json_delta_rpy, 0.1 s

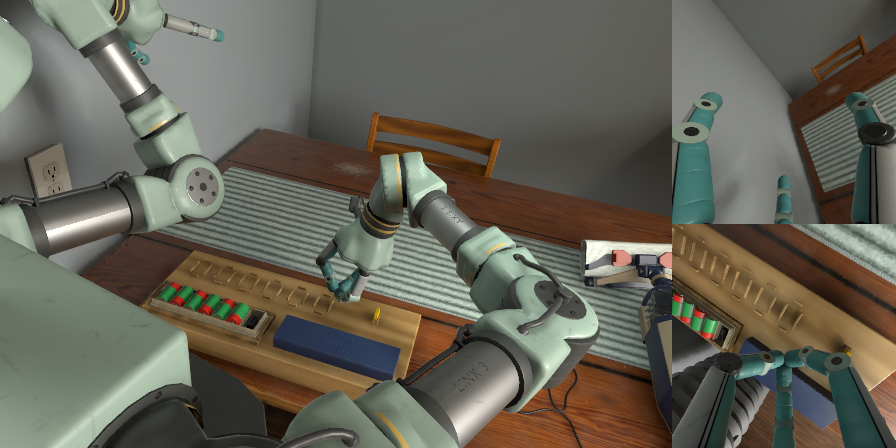R 538 -42 118, -6 31 -95, 18 -93 -31, 1, tips 0 -8 141, 8 4 140, -7 4 140. L 586 333 474, 93 20 -31, 18 -98 -10, 142, tips 0 82 147, 71 -41 147, -71 -41 147. Camera -62 -308 675, 76 36 -55, 48 -87 9

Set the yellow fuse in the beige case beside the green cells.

{"right": {"position": {"x": 10.0, "y": -13.9, "z": -3.9}, "rotation": {"roll": -3.5, "pitch": -0.5, "yaw": 0.0}, "grip": 0.11, "thumb": {"thumb_x": 0.0, "thumb_y": -11.2, "thumb_z": 5.4}, "index": {"index_x": 12.7, "index_y": 7.3, "index_z": 7.0}, "middle": {"middle_x": -12.8, "middle_y": 7.4, "middle_z": 7.0}}}
